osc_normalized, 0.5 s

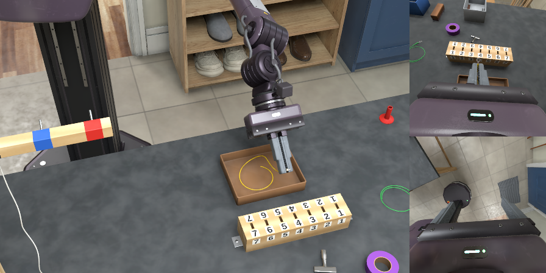R 398 -423 509, 0 0 -100, 0 -100 0, 110. L 458 558 91, 77 23 -60, 30 -96 1, 3. Camera 1204 411 974, -68 -1 -73, -2 100 0

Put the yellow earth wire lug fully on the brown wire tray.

[0.000, 0.000, 0.000, 0.000, 0.000, 0.000, -1.00, -0.113, -0.089, -0.282, -0.089, 0.315, -0.026, 1.00]
